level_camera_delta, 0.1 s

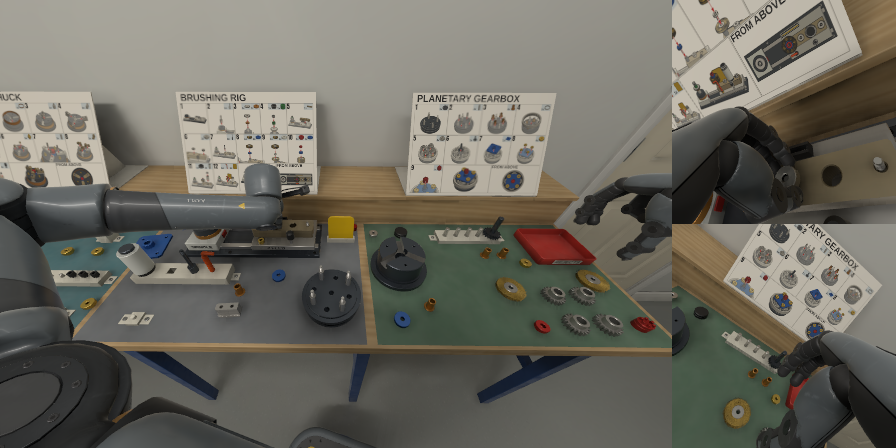R 445 256 263, 0 100 0, 9 0 100, 62, tips 17 7 124, 27 86 125, 6 86 125, -13 40 67. L -178 447 513, 0 100 0, 38 0 -93, 20, tips 18 -28 123, 25 -64 124, 6 -64 124, -13 -40 62. Base. Head 15 42. Camera 1400, 0 67 74, 100 0 0

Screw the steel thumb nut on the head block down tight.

R500500500500500500501t500500500i500500500m500500500r500500500 L499500501500555499485t500485496i500506499m500508497r500500497 B500500500
